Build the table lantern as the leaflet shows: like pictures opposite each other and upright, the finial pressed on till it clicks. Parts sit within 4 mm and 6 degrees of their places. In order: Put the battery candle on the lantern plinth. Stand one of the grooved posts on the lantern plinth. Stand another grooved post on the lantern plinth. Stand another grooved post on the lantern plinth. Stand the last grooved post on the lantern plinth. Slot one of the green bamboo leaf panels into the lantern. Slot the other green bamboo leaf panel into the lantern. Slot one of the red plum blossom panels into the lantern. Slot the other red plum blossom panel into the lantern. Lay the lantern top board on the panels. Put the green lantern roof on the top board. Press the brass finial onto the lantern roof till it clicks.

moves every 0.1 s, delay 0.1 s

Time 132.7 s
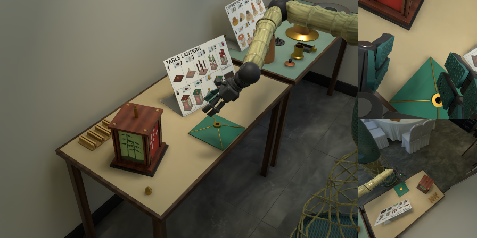C539 R534752580436576511516500599070e622688682

R526537537500504500500
R521538537500503500500
R516538535500502500500
R508532525
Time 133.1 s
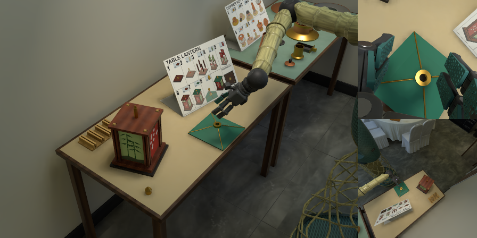C539 R545770598437576514522500598070e636693691

R502524514e510509503
R499512505e504508500
hold
hold
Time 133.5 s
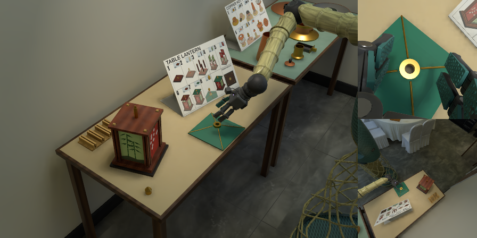C539 R545777601437576514522500598070e639696692

hold
R497508500500500500492
R494517499
R492523499
